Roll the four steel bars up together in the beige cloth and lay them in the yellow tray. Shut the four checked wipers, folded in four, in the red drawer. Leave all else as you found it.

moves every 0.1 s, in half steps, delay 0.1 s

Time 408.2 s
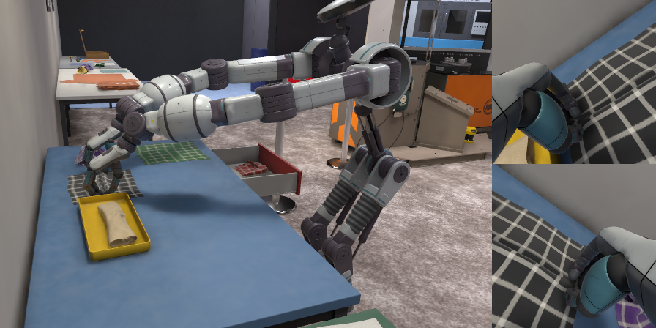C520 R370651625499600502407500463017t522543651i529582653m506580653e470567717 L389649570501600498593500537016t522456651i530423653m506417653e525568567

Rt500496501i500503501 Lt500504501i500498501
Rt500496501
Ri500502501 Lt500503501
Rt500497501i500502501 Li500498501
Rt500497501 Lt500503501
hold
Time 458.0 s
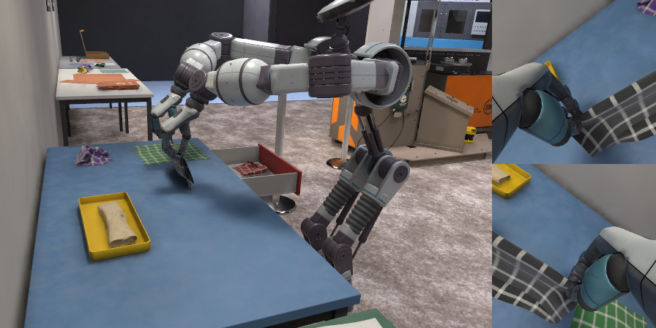C520 R429622646512599507408513464000t521551651i528569654m505564652e473540763 L447621593513599503592486536000t524446651i531428655m506433653e557542533

hold
hold
R505500502
R508502503 L503502501
R511502504
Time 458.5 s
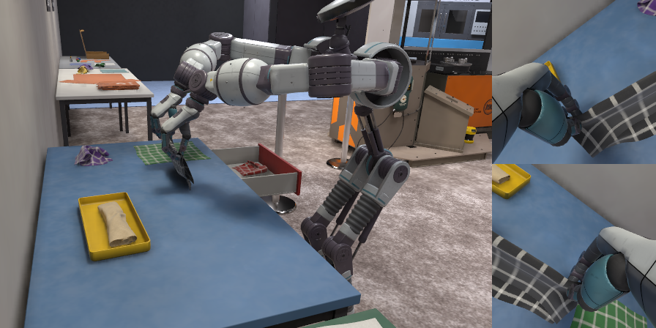C520 R429622646512599507408513464000t521551651i528569654m505564652e474540763 L447621593513599503592486536000t524446651i531428655m506433653e557542533

R511502504499500498500
R505504502 L500504500499500498500
R503506501501500497500 L497508499
R500508500 L497510499501500497500
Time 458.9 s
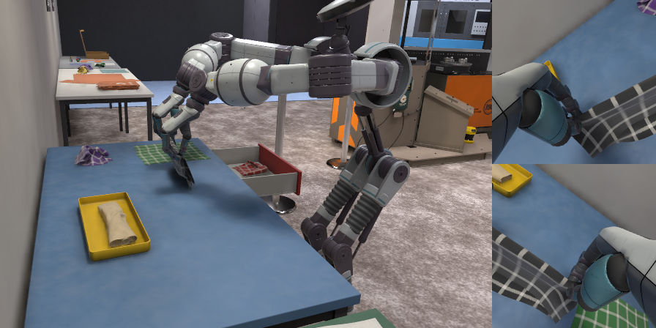C520 R431623647513599507408514464000t521551651i528569654m505564652e474541764 L447622593514599503592486536000t524446651i531428655m506433653e556543533

R497510499501500497500 L495510498
R495510498501500497500 L495510498501500497500
R494510496501500497500 L495508498501500497500
R492508497501500497500 L494508496501500497500
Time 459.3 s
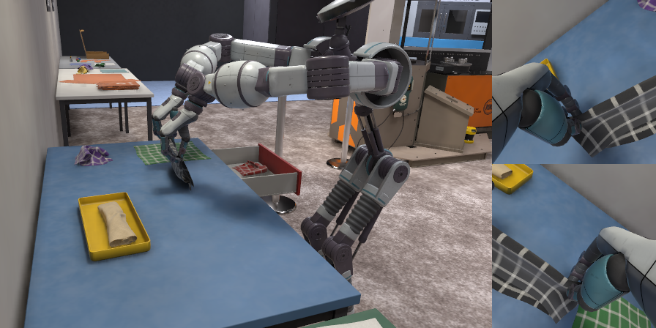C520 R430624646514599507408516464000t521551651i528569654m505564652e473542763 L447624592516599504592484536000t524446651i531428655m506433653e555544534

R490508498501500497500 L492510497501500497500
R490508498501500497500 L492510497501500497500
R491510495501500497500 L492510497501500497500
R489510496503500496500 L492510497503500496500e492498506
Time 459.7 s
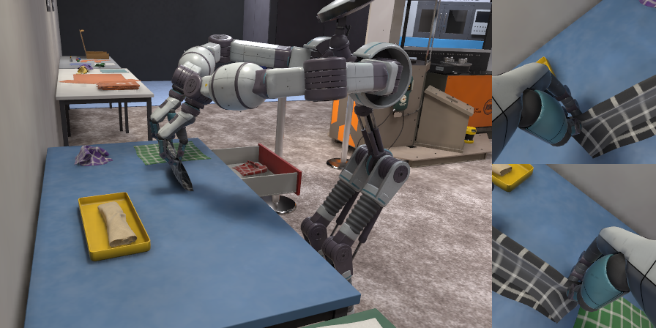C520 R429626646517598508408519464000t521551651i528569654m505564652e473543761 L445626592518598505592482535000t524446651i531428655m506433653e554545535

R489512496503500496500e497500488 L492510497502500495500
R489512496501500497500e497500488 L491510495
R489508496500500496500e497500488 L489510496501500497500
R489512496502500495500 L492512497502500495500
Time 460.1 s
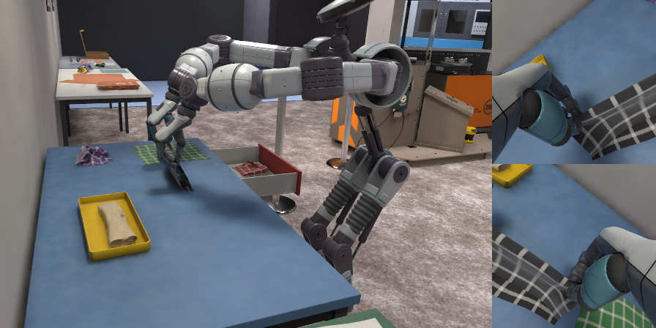C520 R427629645519598509409521465000t521551651i528569654m505564652e472544758 L443628591521598506591478535000t524446651i531428655m506433653e552545536

R489508496 L492508497
R495506498501500497500
R497502499 L498502501
hold
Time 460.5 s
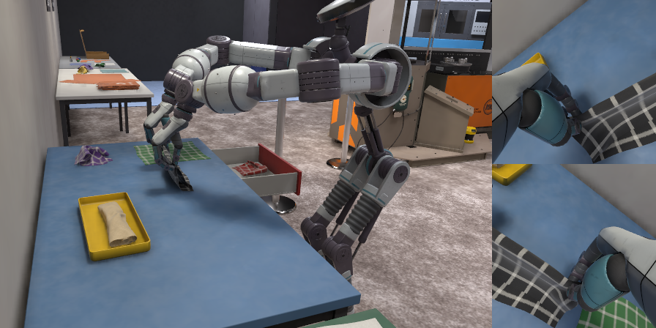C520 R425630644522597510410525465000t521551651i528569654m505564652e471544756 L442629590523597507591476535000t524446651i531428655m506433653e551546537

hold
hold
R495508498501500497500 L496508497503500496500
R489516496502500495500 L491516495504500494500
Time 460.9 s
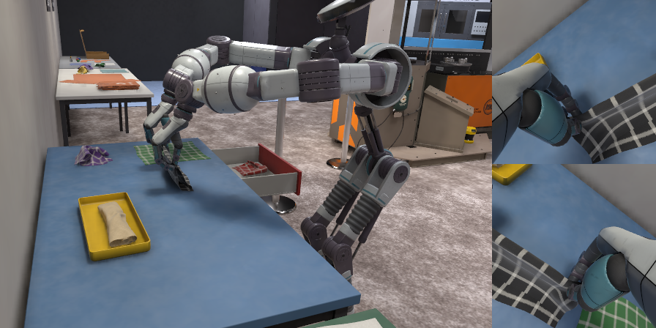C520 R425631644523597511410525465000t521551651i528569654m505564652e471545756 L442630590524597507590475535000t524446651i531428655m506433653e550546537

R486520493502500495500 L487520495503500492500
R484518494502500495500 L488518497501500493500
R485516496501500493500 L489516496502500495500
R489516496503500492500 L491516495502500495500
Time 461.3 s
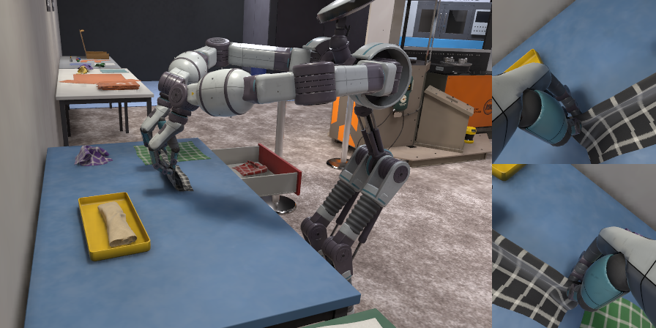C520 R422635643528595512411530465000t521551651i528569654m505564652e470547752 L439634589529595509589470534000t524446651i531428654m506433653e547549540

R487516495504500494500 L489518496503500492500
R486516493503500492500 L487518495503500492500
R484518494503500492500 L487518495503500492500
R487520495503500492500 L489518496503500492500
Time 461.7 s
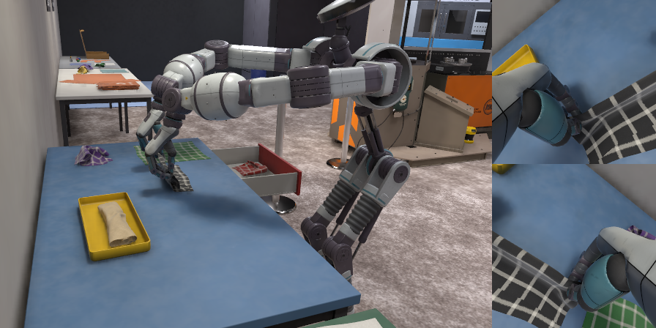C520 R420638642533593514413536466000t521551651i528569654m505564652e469550747 L438637589534594511587465534000t524446651i531428654m506433653e544552543

R487518495503500492500 L489518496503500492500
R488516494503500492500e496508473 L489516496503500492500
R489514496503500492500e496504473 L489514496503500492500
R488516497504500494500 L489516496503500492500
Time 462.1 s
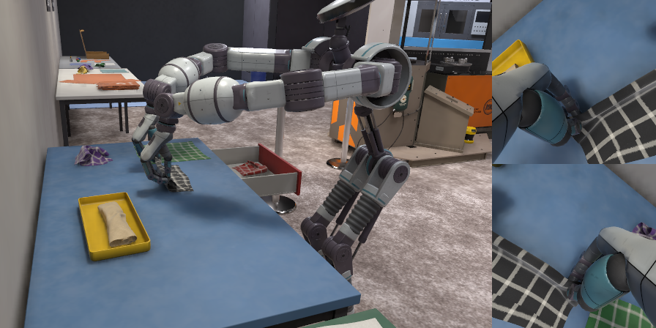C520 R417642641538591517415542467000t521551651i528569654m505564652e468552741 L436640588540591513585458532000t524446651i531428654m506433653e540555546

R489516496504500494500 L489516496503500492500
R491516495503500492500 L489516496501500493500
R489514496503500492500 L489516496501500493500e483506521
R490512498502500495500 L491514495501500493500e483506519
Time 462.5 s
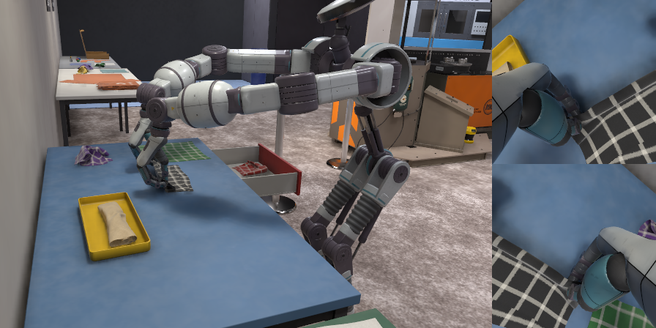C520 R415645640544588519418548468000t521551651i528569654m505564652e468555735 L433644587545588515582453532000t524446651i531428654m506433653e536558550

R495508498501500497500 L495508498e490504511
Le497504504
hold
hold
